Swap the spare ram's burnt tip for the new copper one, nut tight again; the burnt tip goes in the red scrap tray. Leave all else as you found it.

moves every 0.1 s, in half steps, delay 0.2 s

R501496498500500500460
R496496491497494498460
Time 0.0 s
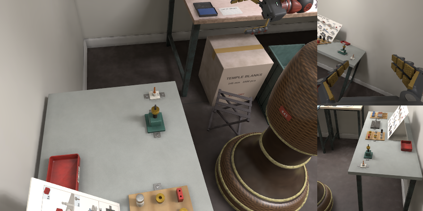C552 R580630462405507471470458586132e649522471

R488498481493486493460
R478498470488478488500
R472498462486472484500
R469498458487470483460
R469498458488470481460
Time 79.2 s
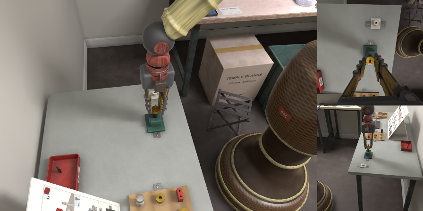C552 R503663375500600500599500515026e581524388

R503496502500616500500
R503496502498616499500
R503496502498616499500
R503496502500616500500
R503496502500616500500
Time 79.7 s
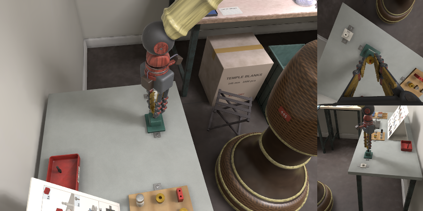C552 R503663375500600500563500423026e581524388

R503496502498618499500
R503496502498618499500
R503496502498616499500
R503494502498616499500
R504494500500616500500
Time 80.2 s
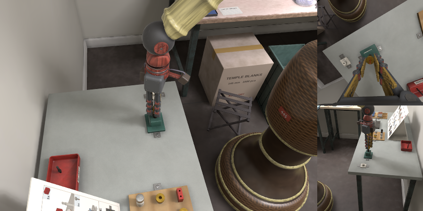C552 R503663375500600500465500406026e581524388

R504494500500616500500
R503494502500616500500
R503494502500616500500
R503494502500616500500
R503494502498616499500
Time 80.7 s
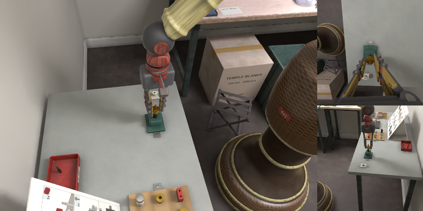C552 R503663375500600500402500483026e581524388

R503494502498616499500
R503494502500618500500
R503494502500610500510
R503494502500570500509
R503494502501528498500
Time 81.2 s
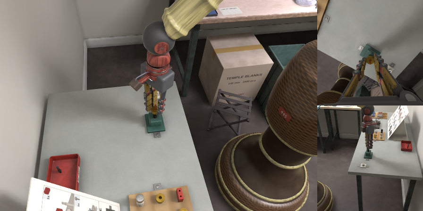C552 R503663375500600500435500576026e582524389

hold
R500494500500494500500
R498498499500456500500
R500498500500412500500
R503498499500390500500
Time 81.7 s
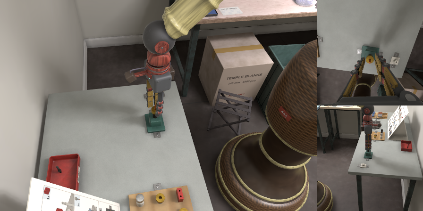C552 R503662375500600500462500593035e581524389

R503496499499386502500
R503494499499384502500
R502494501500384500500
R502496501500384500500
R502498501500384500500
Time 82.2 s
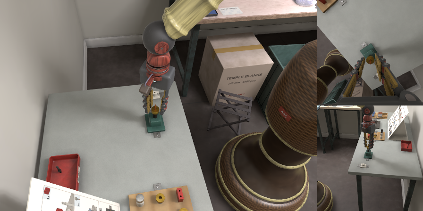C552 R503663375500600500403500525035e582524389

R502498501500386500500
R502496501502386501500
R502496501499384502500
R502496501499384502500
R503498502500386500500
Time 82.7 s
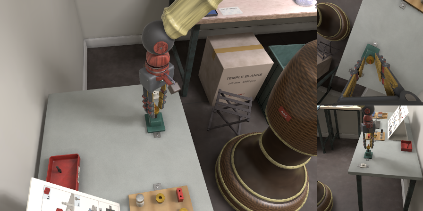C552 R503663375500600500423500437035e581525388

R504498500502386501500
R503498499502384501500
R502496501500384500500
R502496501500384500500
R502496501500386500500
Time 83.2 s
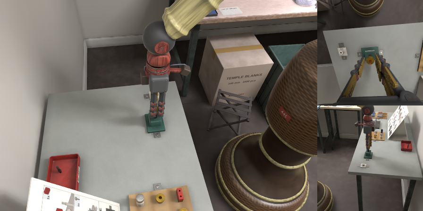C552 R503663375500600500526500403035e582524388

R503496499500386500500
R502498501500384500500
R502498501499384502500
R502496501499384502500
R502496501501386503500
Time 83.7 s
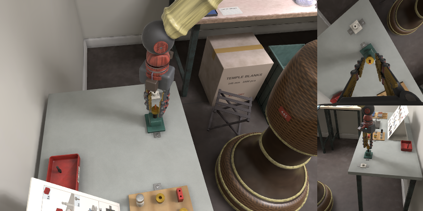C552 R503662375501600500597499474035e581525389

R502496501502386501500
R503496499500384500500
R501496498500384500500
R502498501499386502500
R502496501499392502465
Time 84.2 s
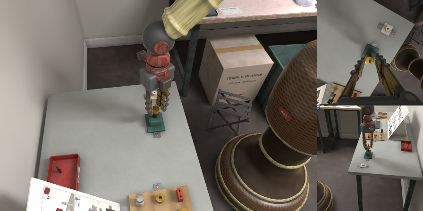C552 R503662375500600500571500570035e582525389

R502496501500430500500
R503496499500472500500
hold
R502496501
Re489500495
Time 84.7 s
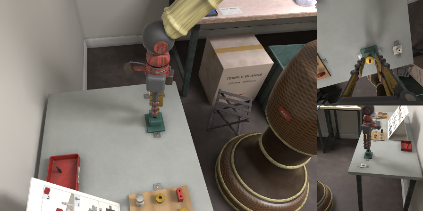C552 R503663375500600500506500600035e582525389

hold
hold
hold
R502496501500546500500
R502496501500592500500
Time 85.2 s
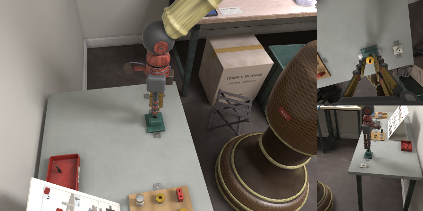C552 R503663375500600500506500600027e581524389

R502496501500614500500
R502496501500614500500
R503496502500616500500
R502496504500616500500
R502496504500616500500
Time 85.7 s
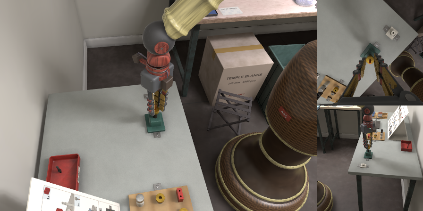C552 R503663375500600500571500570026e581524388

R502496504498614499500
R503496502498614499500
R503496502498616499500
R503496502501616498500
R503494502499616497500
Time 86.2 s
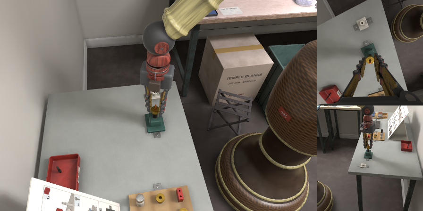C552 R503663374499600500597500474026e582524389

R505494503499616497500
R505494503498616499500
R505494503498614499500
R505494503498614499500
R506494501498616499500
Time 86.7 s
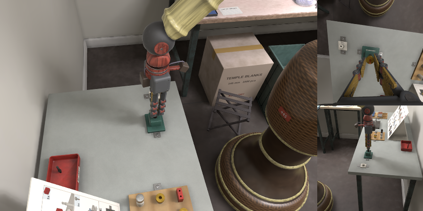C552 R503663375500600500536500407026e582524388

R504494500498616499500
R504494500498616499500
R504494500498616499500
R504494500498616499500
R504494500498616499500
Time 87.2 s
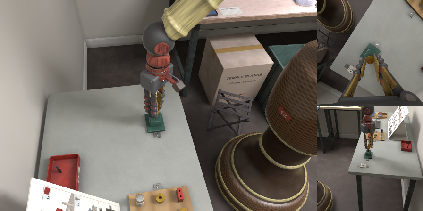C552 R503663375500600501430500429026e582524388

R504494500498614499500
R504494500500614500500
R502494501500618500500
R503496502500618500500
R503496502500618500500
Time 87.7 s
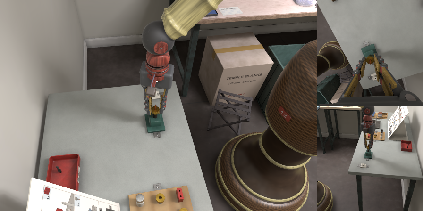C552 R503663375500600500403500523027e582525389

R503496502500610500500
R505496503500572500500
hold
R503496502501506498500
hold
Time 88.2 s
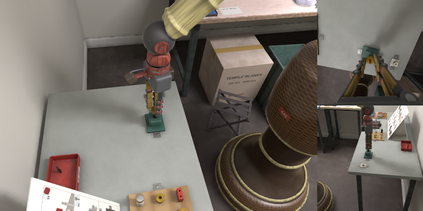C552 R503663375500600500457500590027e582524389

hold
R503496502500502500518
hold
hold
hold
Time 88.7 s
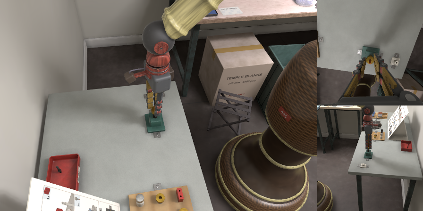C552 R503663375500600500462500592026e582524389

hold
hold
hold
hold
R503492499
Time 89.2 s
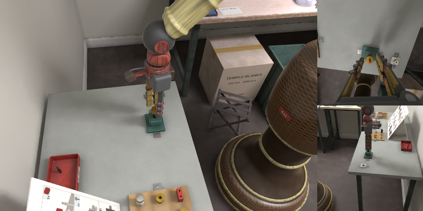C552 R503662375500600500462500593044e582524389

R503470499
R504444500498498503526
R508430502493496515500
R517434503488494523500
R521448504485494528500
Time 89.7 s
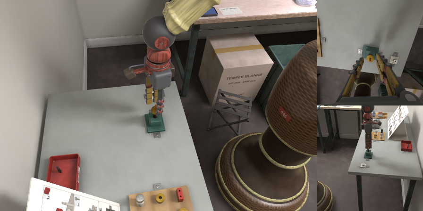C552 R503657375499600499462500592044e584521389

R520460503483494532500
R518468501481492531500
R518466501481492531500e546468524
R518466504484494530500
R519466507484494530500
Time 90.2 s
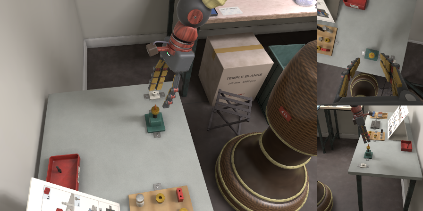C552 R507645375474596486456502590070e601507395

R521468504484492530500
R518468504484492530500
R517470503486494527500
R515478502488496523500
R509486501492496516500
